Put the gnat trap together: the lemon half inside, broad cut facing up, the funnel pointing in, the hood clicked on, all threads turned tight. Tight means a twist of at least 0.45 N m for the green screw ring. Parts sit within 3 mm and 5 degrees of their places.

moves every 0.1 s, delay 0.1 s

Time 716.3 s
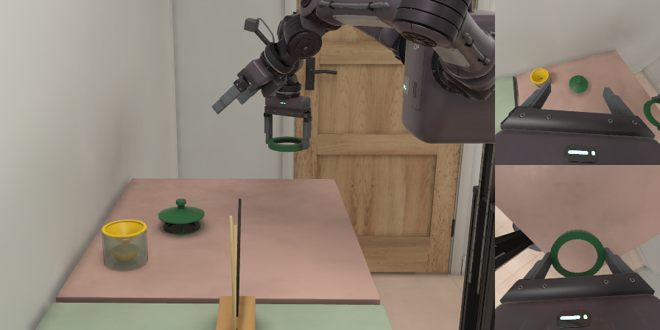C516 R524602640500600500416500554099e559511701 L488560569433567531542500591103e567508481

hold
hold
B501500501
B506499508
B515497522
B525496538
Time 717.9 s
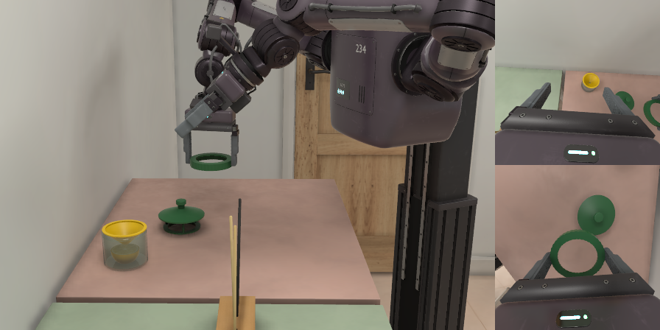C516 R475602597500600500402500518099e484511668 L469561518426567503504500600103e577508466

hold
hold
hold
hold
hold
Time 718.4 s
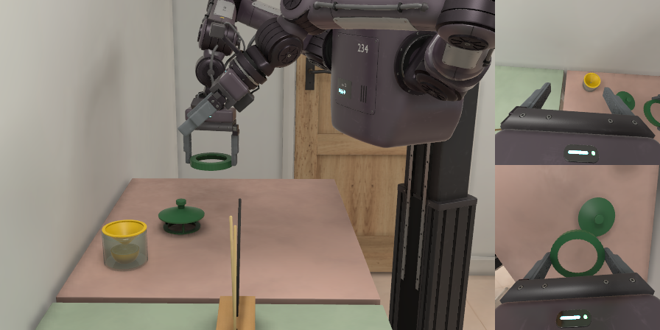C516 R476601597500600500402500518099e485511668 L470560518426567503504500600103e577508467

hold
hold
hold
R490499494494505505500 L494511507502505506507
R476499486488510509500 L485524513504510512500
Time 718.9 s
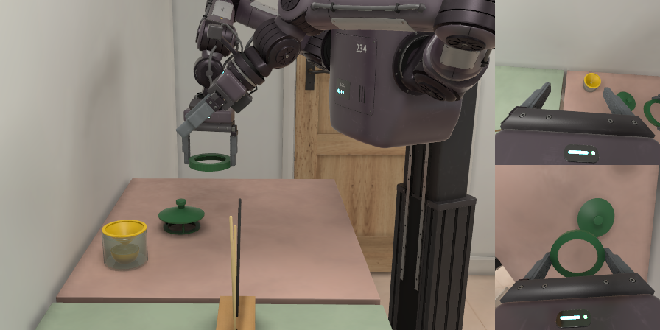C516 R476601597499600499402499519099e485512669 L469560519425566504505500600103e577510466

R468498481484513512500 L480533517504513516500
R464497479481516513500 L479537520505515519500
R463496478478516513500 L479539520506514521500e493539493
R462495478476515513500 L480538518505513521500
R462494478475515512500 L483541516504512519500
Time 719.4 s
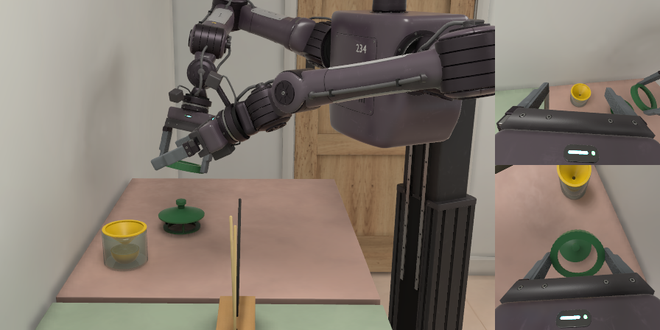C516 R457600586473591469412489547099e488520680 L458580529412538529530496595110e573530462

R461494478474515510500e505519513 L487547514503510517500
R467494481477512508500 L492551509502506512500
R475495487483509506500 L498554504501503506500
R487496492489505504500 L501548502e480529513
R496497497 L502540501
